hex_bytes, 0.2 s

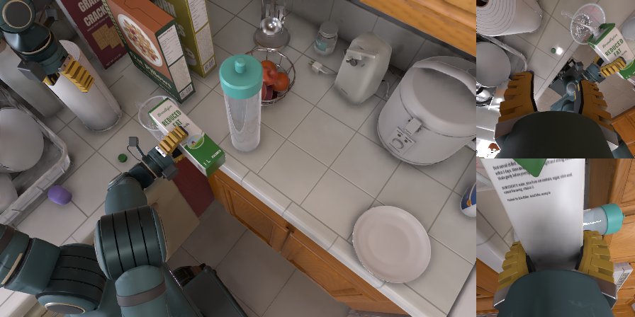R -182 757 395, 71 0 70, 5 -100 -5, 64. L -396 552 437, 0 100 0, 96 0 -27, 60. Camera 1845, -5 91 40, 100 5 0

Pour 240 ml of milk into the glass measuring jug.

8038127FE7FF8017EC62080080080080080080054D
